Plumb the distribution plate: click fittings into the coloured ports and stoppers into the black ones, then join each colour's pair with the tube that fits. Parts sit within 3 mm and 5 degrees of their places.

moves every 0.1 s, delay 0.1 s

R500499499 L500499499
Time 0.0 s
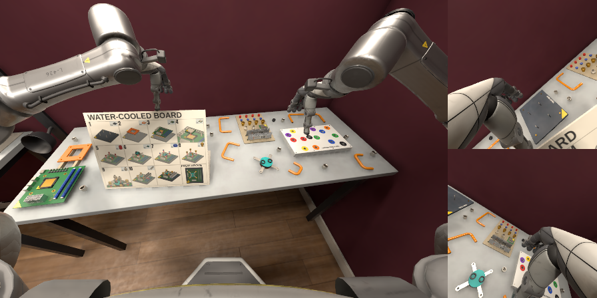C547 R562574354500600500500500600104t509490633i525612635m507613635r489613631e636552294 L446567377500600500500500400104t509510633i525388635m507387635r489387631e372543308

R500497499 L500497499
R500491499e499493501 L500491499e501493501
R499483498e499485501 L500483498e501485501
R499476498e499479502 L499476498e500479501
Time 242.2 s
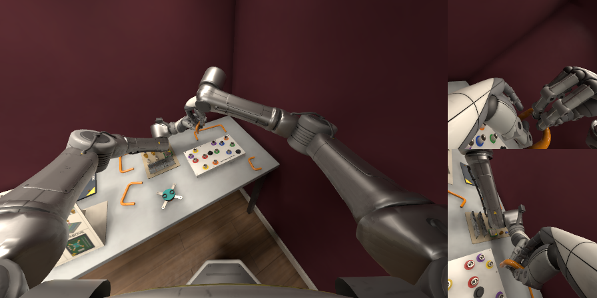C547 R471604390511598514411503546007t516537634i526560635m507560635r489547560e564572332 L476612397589496455456514411012t516469622i518429623m507452575r489456568e404579322

Rt501516494 L475499508504498505500
R501500498500501500500t501516495 L473497507506496509500m500500501
R501505496499504501500t501516495 L472495503508494512500
R500512494498507502500t501516495 L473494497509494514500
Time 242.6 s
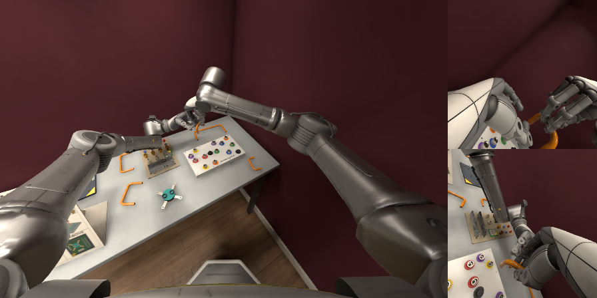C547 R471604389511598514412503547007t516537634i526560635m507560635r489547560e564573331 L464613401591507459458516411012t516469622i518429623m507453580r489456571e399576321

R499520492498511503500t501516495 L474494493510494515500
R498527490497514503500t501516494 L474494490510494515500
R498531489497516503500t501516494 L475494489510494515500
R499532488497516503500t501516495e496525490 L475493489510494515500e471472483
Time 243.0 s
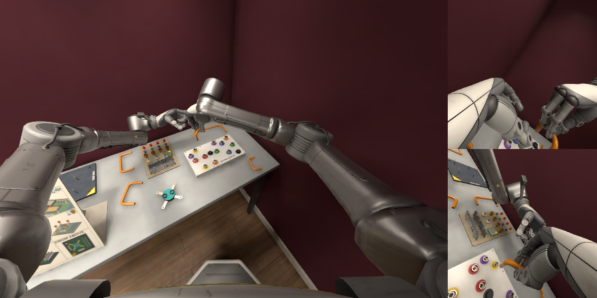C547 R471612387509599509420502560007t516537634i526560635m507560635r489547560e564580329 L454612400591528468462520410012t516469622i518429623m507453580r489456571e387566317

R498532488497516504500t501516495e495524490 L475493489509494514500
R499532488496516504500t501516495 L475494489509494514500
R499529490497515503500t501516495 L477494490509494514500
R499526491497514503500t501516495 L480495491508495512500
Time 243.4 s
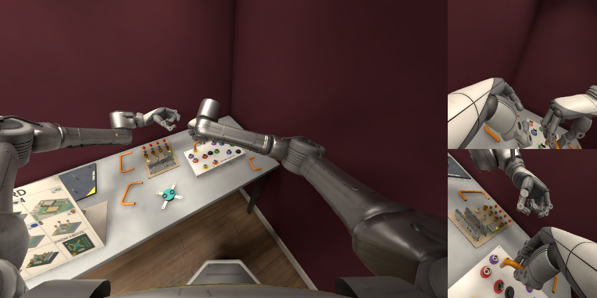C547 R469628382504600500439502579007t516537634i526560635m507560635r489547560e562594323 L441611396583553484466526410012t516469622i518429623m507453580r489456571e370553305

R499520493498510502500t501516494 L485496493506497509500
R500515494499506501500t501516494 L490497495504498507500
R501508497500503501500t501516494 L495498497502498504500
Rt501516495
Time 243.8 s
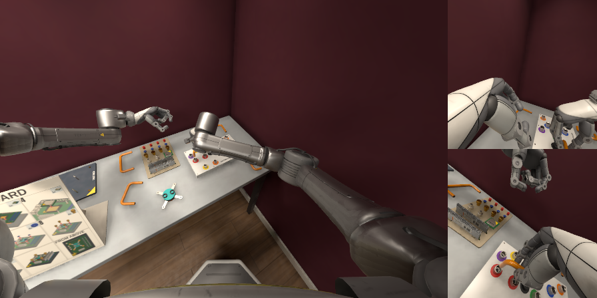C547 R469636379502600497449503586007t516537633i526560635m507560635r489547560e560599321 L435610395577564493467529410012t516469622i518429623m507453580r489456571e366550300

R501498499500500500500t501516495
Rt501516495
Rt501516495
R500501499500500498500t501516495
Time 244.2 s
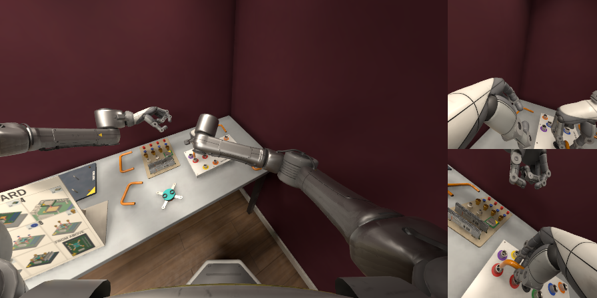C547 R469637379501600497450503587007t516537634i526560635m507560635r489547560e560599320 L434610394576565494468529410012t516469622i518429623m507453580r489456571e366549300

R500503500500499497500t501516495
R501505500t501516495
R501506499500499499500t501516495
R501505498t501517494
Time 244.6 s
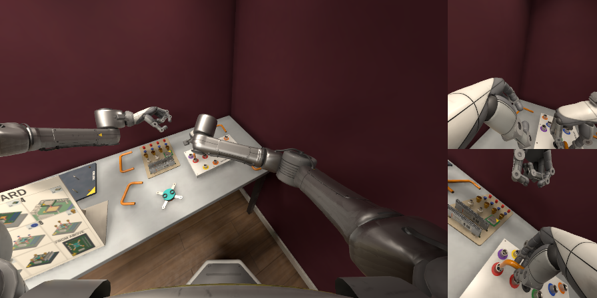C547 R469638379504600497450505586007t516537634i526560635m507560635r489547560e559599320 L434610394576564494468529410012t516469622i518429623m507453580r489456571e366549300

R501503498t501517494
R501503499t501516494
R501503499t501516495
R501503499t501516495
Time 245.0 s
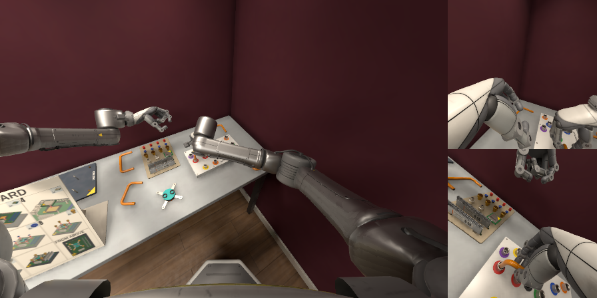C547 R469641379505600497449505586007t516537634i526560635m507560635r489547560e559600320 L434610394576564494468529410012t516469622i518429623m507453580r489456571e366549300

R501502499t501516495
R501501499t501516495
Rt501516494
Rt501517494
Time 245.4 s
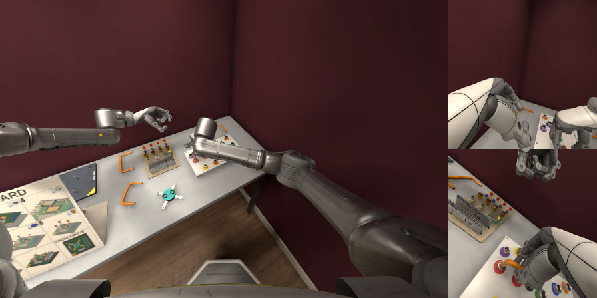C547 R468642379505600497449505586007t516537634i526560635m507560635r489547560e559600320 L434610394576564494468529410012t516469622i518429623m507453580r489456571e366549300

Rt501516495
Rt501516495
R501500499t501516495
R501501499t501517495
R501501499500501500500t501517495
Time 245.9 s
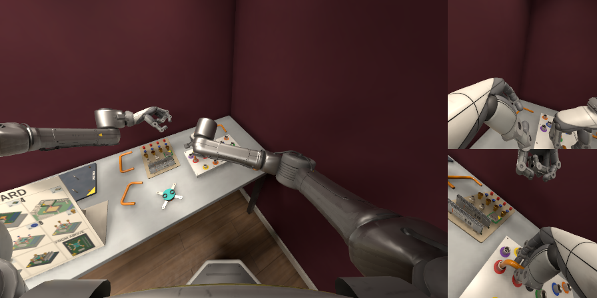C547 R468642379505600497449505586007t516537634i526560635m507560635r489547560e559600319 L434610394576564494468529410012t516469622i518429623m507453580r489456571e366549300

R501501499t501517494
R501501499500500501500t501516494
Rt501516494
Rt501516494
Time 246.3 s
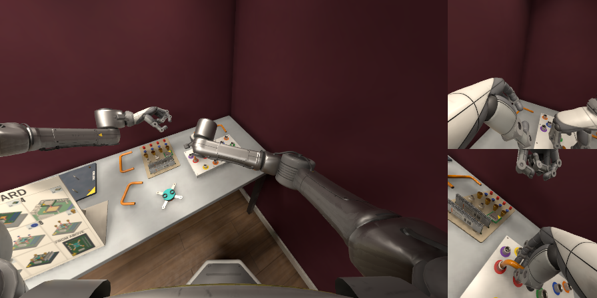C547 R468643379504600497450505586007t516537634i526560635m507560635r489547560e559601319 L434610394576564494468529410012t516469622i518429623m507453580r489456571e366549300

Rt501516495
Rt501516495
R501500499t501516495
R501502499499500499500t501517495
R501503499t502517495
R501502499t502517495
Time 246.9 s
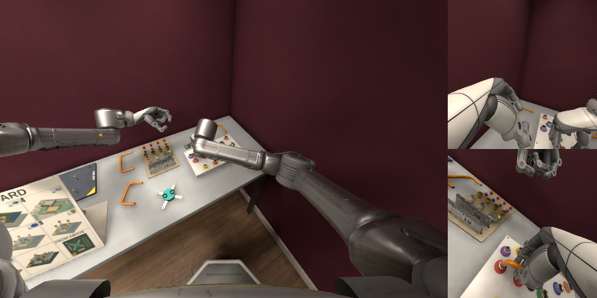C547 R468643379505600496450506586007t516537634i526560635m507560635r489547560e558601319 L434610394576564494468529410012t516469622i518429623m507453580r489456571e366549300

R501501499t502517494
Rt502517494
Rt502517494
Rt502516494
Rt501512496i498494498m499494497
Rt500504499i499498499m500498499
R501499499t500500501i500501500m500501500
Rt500499500
Ri500501500m500501500
Rt500500499i500501500m500501500
R501498499t500498500i500503500m500503500
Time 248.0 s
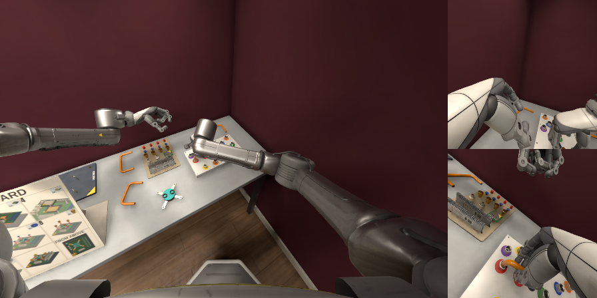C547 R468644379505600496450506586011t516534634i526562635m507562635r489547560e558601319 L434610394576564494468529410012t516469622i518429623m507453580r489456571e366549300

Rt499494500i500508500m500508500r500498503
Rt499493500i500509500m500509500r500497507
R501497499t499496500r500497507
R501495499t500499500r500499506
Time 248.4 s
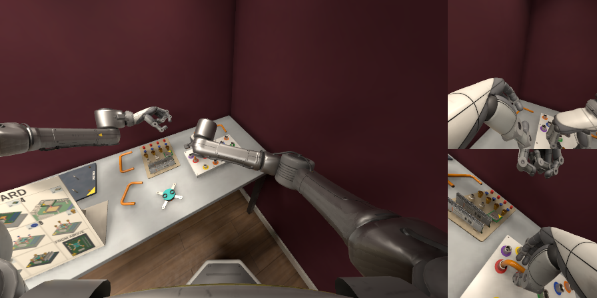C547 R468644379505600496450506586026t515528634i526571635m507571635r489544566e558601319 L434610394576564494468529410012t516469622i518429623m507453580r489456571e366549300

R501491499t500502500m499501500r500500504
R501487499r500500503
R501484499
R501485498
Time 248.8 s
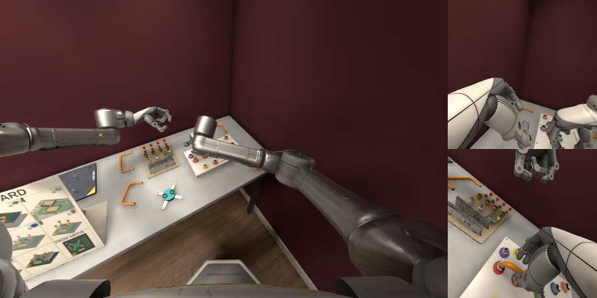C547 R468640379505600496450506586026t515530634i526571635m507572635r489544571e558600320 L434610394576564494468529410012t516469622i518429623m507453580r489456571e366549300

R501491498
hold
R501499499
hold
R501498501t500498500i500502500m500502500
R505494507499498499500
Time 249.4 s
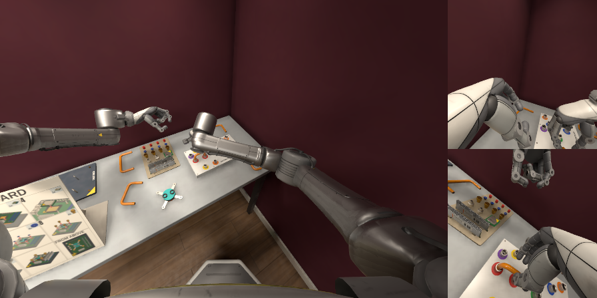C547 R468637379505600496450506586025t515530634i526571635m506572635r489544571e558598321 L434610394576564494468529410012t516469622i518429623m507453580r489456571e366549300

R510489516499496498500
R516483526498494496500
R520478534497493495500 L503499499
R523475539497492495500e495461518 L512501500500499502500
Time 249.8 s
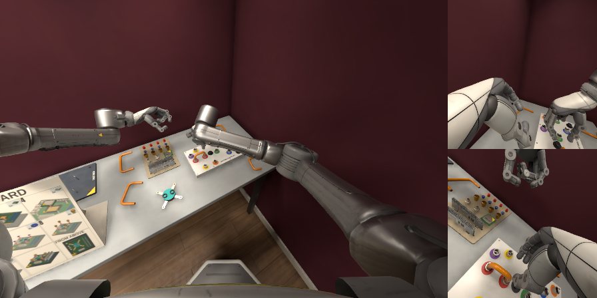C547 R472633386509599494445510583029t515528634i526573635m507574635r489544571e559593324 L434610394576564494468529410012t516469622i518429623m507453580r489456571e366549300

R523475539497491495500 L523504501499497504500
R525473537498491494500 L536507504498494507500
R526472534498492494500 L545509505497492509500
R528470531497492495500 L551510505497491510500
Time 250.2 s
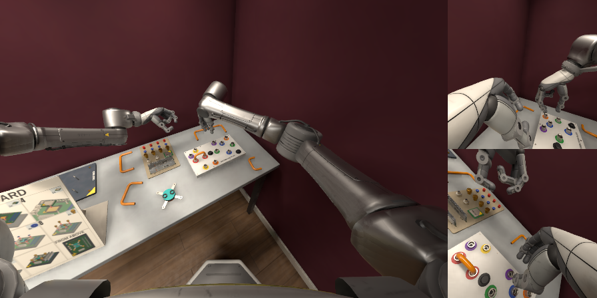C547 R483623403518598491436519575029t515528634i526573635m507574635r489544571e557576331 L443613396573569496470526408012t516469622i518429623m507453580r489456571e367550301

R530468528497491495500 L552511505497491510500
R531466524498491494500 L553511503497491510500
R532466519498491494500 L553511500497491510500
R534465512497492494500 L553512496497491510500
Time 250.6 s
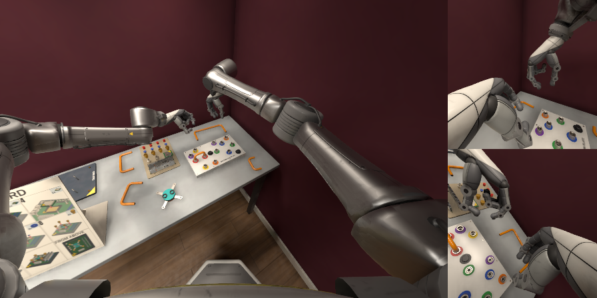C547 R497608417529595489428529563029t515528634i526573635m507574635r489544571e549557334 L467619398561579501480516403012t516469622i518429623m507453580r489456571e377558311

R535464505497492494500 L553512492498491510500
R534465499498492494500 L553511489498491510500e538512526
R531468495498493495500 L552511488497491511500e543507527
R524476494498494496500 L552511486497491511500e548506527
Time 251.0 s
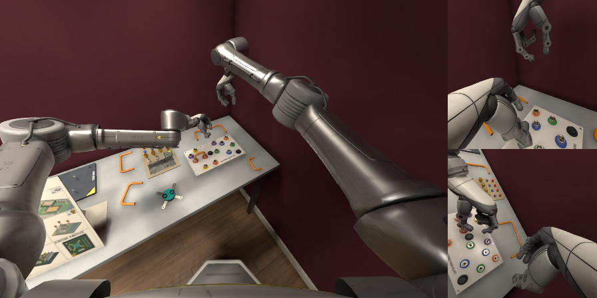C547 R511593420538592489424538553029t515528634i526573635m507574635r489544571e551547335 L489625395548587505492510401012t516469622i518429623m507453580r489456571e392564321

R517483495498496497500 L551512484497491510500e551506525
R509492496 L549512482497491510500
L548511480497491511500
R500499496 L547511477497491511500e560503516
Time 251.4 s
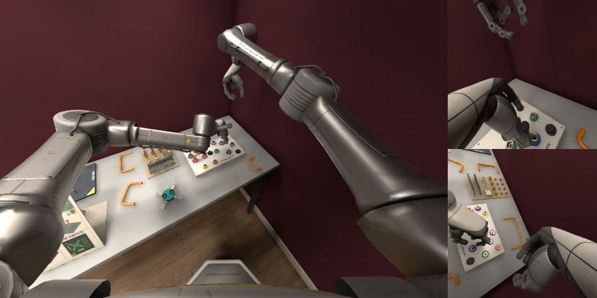C547 R517587419541590489423541548029t515528634i526573635m507574635r489544571e551544335 L509631388534594506504505400012t516469622i518429623m507453580r489456571e414566330

L547510474497491510500e561502512
L546510472497491510500e564504508
L546511471496491510500e566506503
L545511472496491511500e569505498
